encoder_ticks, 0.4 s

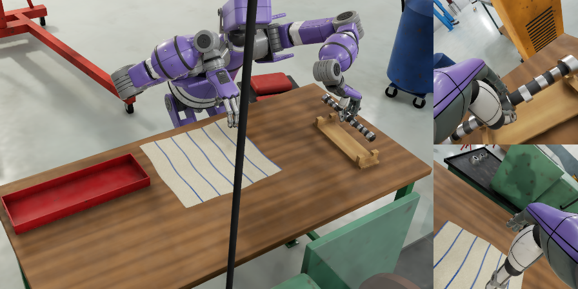R joints 148 69 -71 118 -91 98 -132, 457 -266 1099, 0 0 -100, 100 0 0, 96, tips 15 -12 123, 21 106 124, 4 106 125, -13 107 122. L joints 153 27 -110 93 91 -112 143, 546 173 986, 5 0 -100, -10 -100 0, 21, tips 16 -26 124, 19 -66 126, 4 -60 124, -13 -61 121. Torso joints 304. Base. Camera 1605 -1065 2065, -66 44 -62, 53 85 4
3731,2835,1246,3395,1014,3167,550,96,15,-12,123,21,106,124,4,106,125,-13,107,122,3791,2351,796,3111,3085,777,3671,21,16,-26,124,19,-66,126,4,-60,124,-13,-61,121,304,0,0,2048

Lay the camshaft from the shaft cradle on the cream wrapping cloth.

3731,2838,1246,3396,1015,3166,548,96,15,-12,123,21,106,124,4,106,125,-13,107,122,3794,2349,798,3110,3087,773,3671,7,16,-58,112,20,-44,117,4,-56,122,-12,-56,119,304,-4,-9,2048
